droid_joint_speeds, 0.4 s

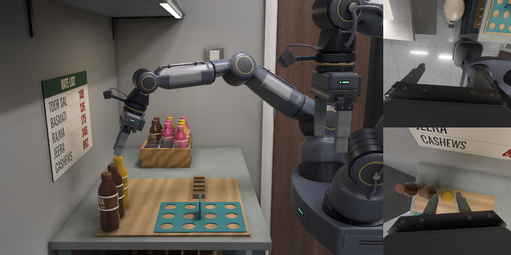R joints -19 62 3 40 -26 62 9, 718 -14 199, 40 11 -91, 27 -96 0, 45. L joints -8 -26 -15 104 -27 98 -10, 218 382 335, 0 0 -100, 0 -100 0, 110. Torso joints 536. Base. Camera 437 1048 510, 5 -97 -23, -100 -5 -2

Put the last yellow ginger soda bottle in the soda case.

[0.02, 0.02, -0.01, 0.07, -0.01, -0.09, 0.02, 0.59, 0.00, 0.00, 0.00, 0.00, 0.00, 0.00, 0.00, 0.00, 0.000, 0.000, 0.000, 0.000]
